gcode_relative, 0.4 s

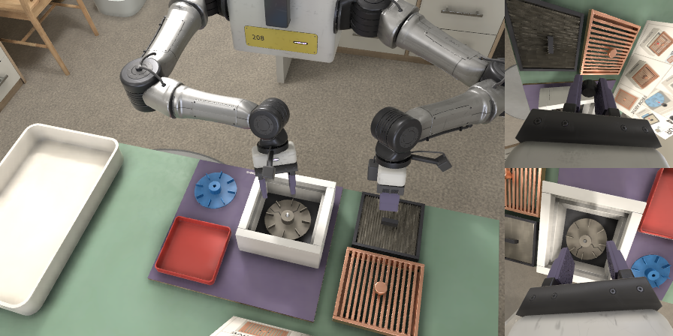R 540 111 156, 42 19 -89, 38 -92 -2, 54. L 533 357 184, 35 11 -93, 93 2 36, 23. Base. Camera 1107 296 1062, -54 -23 -81, -29 95 -8

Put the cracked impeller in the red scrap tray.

T1 G91 G1 X12.3 Y23.0 Z-30.5 A0.3 B-2.2 C-1.6 S53.5
T2 G91 G1 X-1.4 Y20.5 Z2.5 A0.7 B-1.8 C-0.9 S0.0
